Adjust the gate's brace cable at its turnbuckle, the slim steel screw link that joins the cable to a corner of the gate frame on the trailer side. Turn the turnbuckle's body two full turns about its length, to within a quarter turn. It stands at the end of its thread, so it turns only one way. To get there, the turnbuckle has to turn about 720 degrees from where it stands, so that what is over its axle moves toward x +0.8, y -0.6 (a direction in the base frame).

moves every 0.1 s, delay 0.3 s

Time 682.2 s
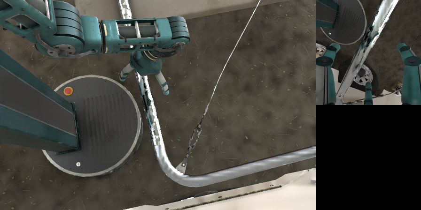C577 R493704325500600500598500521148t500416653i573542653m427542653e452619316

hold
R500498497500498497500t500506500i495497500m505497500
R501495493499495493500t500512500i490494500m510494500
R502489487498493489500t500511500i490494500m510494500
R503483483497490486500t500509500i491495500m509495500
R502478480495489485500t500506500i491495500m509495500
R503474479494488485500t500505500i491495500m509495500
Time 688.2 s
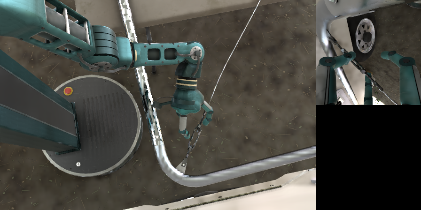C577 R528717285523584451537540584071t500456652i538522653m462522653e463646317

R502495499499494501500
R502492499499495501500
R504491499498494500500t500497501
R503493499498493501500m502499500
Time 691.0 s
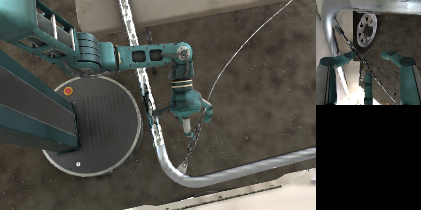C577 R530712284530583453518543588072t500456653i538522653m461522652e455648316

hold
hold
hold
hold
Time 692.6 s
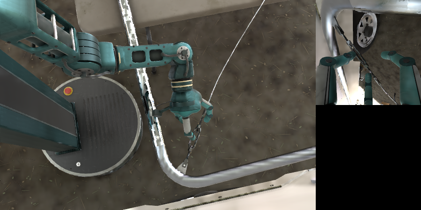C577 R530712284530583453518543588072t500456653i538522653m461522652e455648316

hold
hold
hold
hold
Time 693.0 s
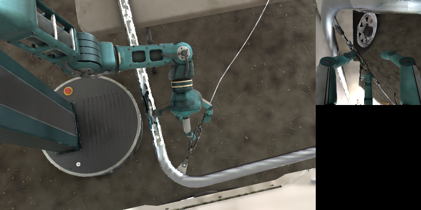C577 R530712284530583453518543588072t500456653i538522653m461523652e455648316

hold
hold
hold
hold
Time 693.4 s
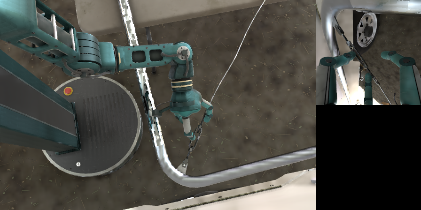C577 R530712284530583453518543588072t500456653i538522653m462522652e455648316

hold
hold
hold
hold
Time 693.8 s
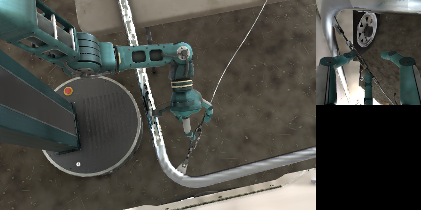C577 R530712284530583453518543588072t500456653i538522653m461522652e455648316

hold
hold
hold
R499500501500508500500
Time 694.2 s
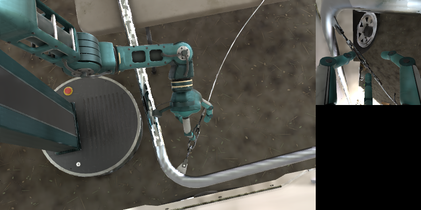C577 R529712284530583453518543588072t500456653i538522653m461522652e455648316

R497502503501515500500
R498504504501518499500
R497509503501516499500
R498512502502507498500
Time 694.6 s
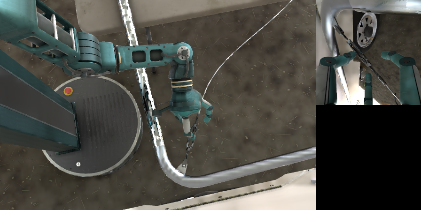C577 R529712285527583451525543587072t500456653i538522653m462522652e459647317

R498514501503497498500
R500511498502490498500
R503506497501487499500
R503499498500488500500
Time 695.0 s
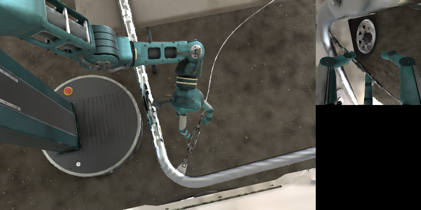C577 R528716286521583449539541583072t500456653i538522653m461522652e464645318

R502494498499491501500
R502491498498493501500
R502491498498493501500
R503491499498492501500t500498500
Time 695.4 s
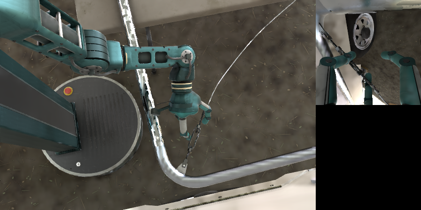C577 R529718285529584454526539588072t500456653i538522653m461523652e458648316

R503493498499490501500t500497500m503498500
R503497498500489500500t500498500
R502501498500489500500
R503501498500491499500
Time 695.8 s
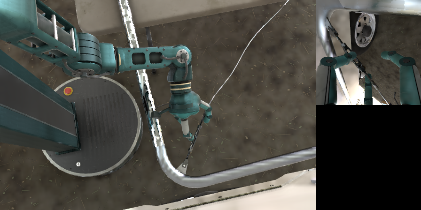C577 R529715284531584455517542589072t500457652i538522653m460523652e453649315

R504502499500492499500
R503503500500494500500t500497501m503498500
R500503500
R499499501500501501500
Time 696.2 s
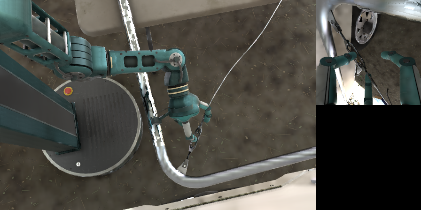C577 R530714283538583459507541591072t500456652i538522653m461523653e449650314

R498495502499505501500t500501500m500500499
R497493503499510501500
R497494504499515501500m499500500
R497496505499519501500
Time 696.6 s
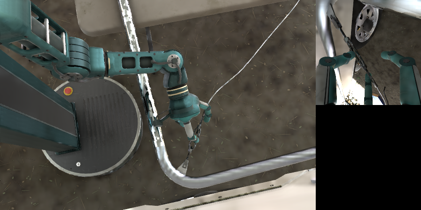C577 R531714283538583460505542591072t500455653i538522653m462522653e449650314

R497499504500520501500
R497505503501519500500
R497509503502516498500
R498512502502507498500
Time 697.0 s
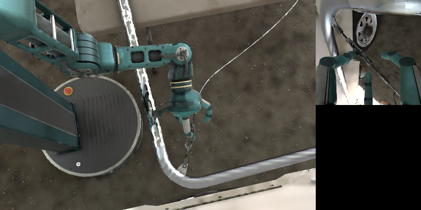C577 R529712285525583450527543586072t500455653i538522653m461522653e459647317

R498514501502497498500
R500511498502490498500
R503506497501487499500
R504499497500488500500
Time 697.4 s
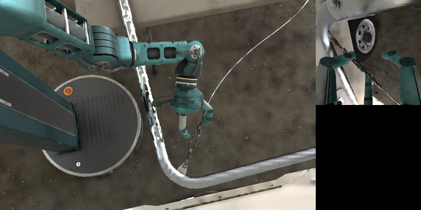C577 R528716286521584449539541583073t500455653i538522653m461523653e464645318

R502495498499491501500
R501491499499493501500
R502490499498494501500
R504491499498492500500t500498500
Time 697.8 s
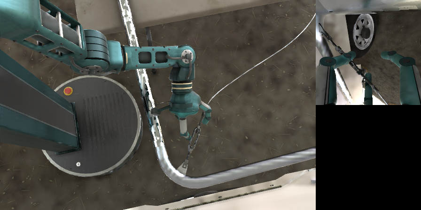C577 R529718285529584454525539588072t500456653i538522653m461522653e458647316

R504494498499490500500m504498499
R503497497499489500500
R503500497500490500500
R503501498500491500500
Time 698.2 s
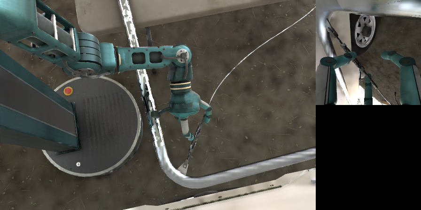C577 R530714284533583456515541590073t500456652i538522653m460523653e453649315

R503502499500493500500
R502503500500495500500m504498500
Rm501499500
R499499500500501500500
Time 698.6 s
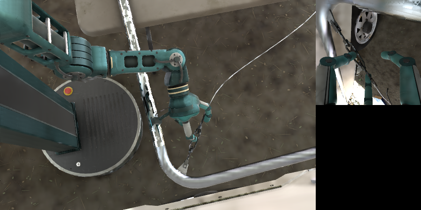C577 R531714283538583460505542591072t500456652i538522653m461523652e449650314

R497495501499504501500
R497493503499510501500
R497494504499515501500
R498496505499519501500
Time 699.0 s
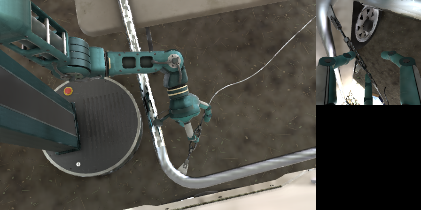C577 R530714283538583459505542591072t500455652i538522653m461522652e449650314

R497499505500520501500
R497504504501519500500
R497509503502516499500
R497513501502507498500
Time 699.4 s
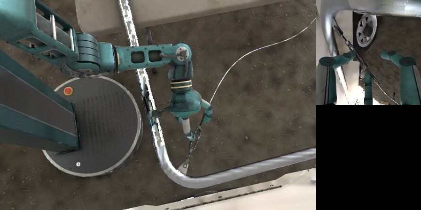C577 R529712285527583451524543587072t500455652i538522653m462522652e459647317

R498514500502497497500
R500511499502490498500
R503506498502487499500
R503499497500488500500
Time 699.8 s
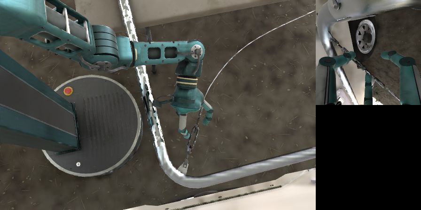C577 R528716286521583449539541583072t500455652i538522653m461522652e464645318

R502494498499491501500
R503491498498493501500
R503490498498493501500
R503492498499492501500
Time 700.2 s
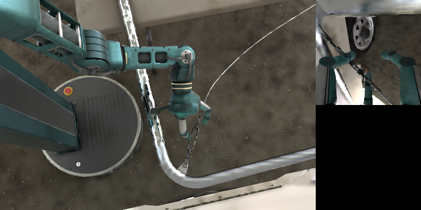C577 R528718285529584454525540588072t500456652i538522653m461522652e457648316

R503494498499491501500
R504497498499490500500
R506498498499490499500
R503502498500491500500
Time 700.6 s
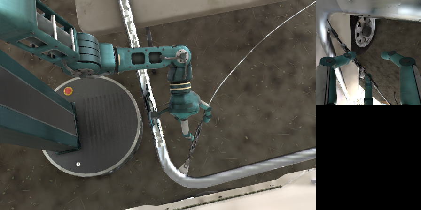C577 R529715284532584456515541590072t500457652i538522653m460523653e452649315

R502501499501492501500
R496503497499502502500
hold
R496501498500501501500
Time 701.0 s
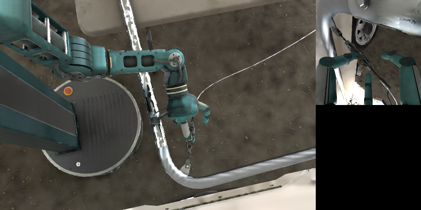C577 R530714284537583458509542590072t500456652i538522653m461523652e450649314

hold
hold
hold
hold
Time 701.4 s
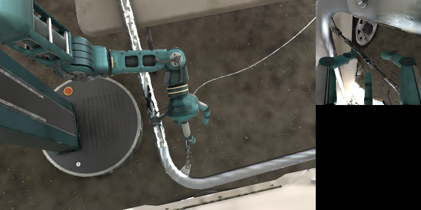C577 R529715283535583457509543590072t500455652i538522653m462522652e450650314

hold
hold
R497483501t500495500i505503500m495503500
R493468502t500489500i510506500m490506500
